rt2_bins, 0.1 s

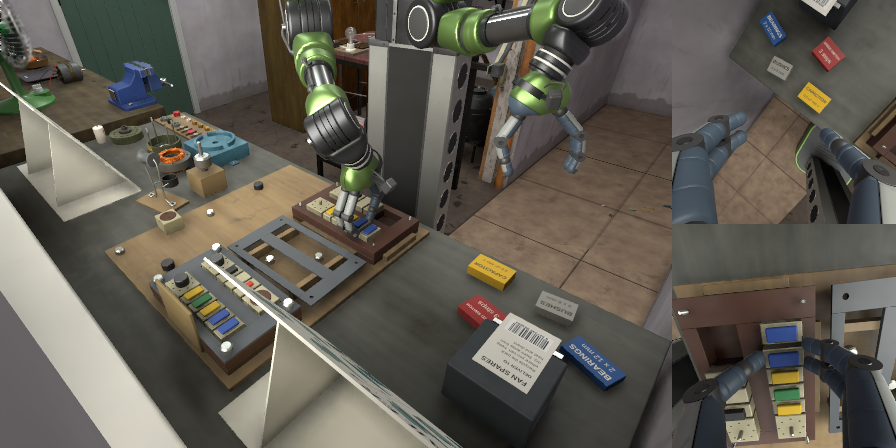R 356 117 63, 3 2 -100, 99 -16 2, 38, tips 0 -28 145, 12 27 146, -12 27 146. L 232 397 215, 17 27 -95, 38 -90 -19, 80, tips 0 49 146, 12 -48 147, -12 -48 147. Base. Camera 941 479 558, -66 -48 -59, -57 82 -3

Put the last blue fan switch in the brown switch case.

0 128 128 128 128 128 128 207 128 126 129 128 128 128 128 129 128 128 128 128 128 128 128 94 128 128 128 128 128 128 128 128 128 128 128 128
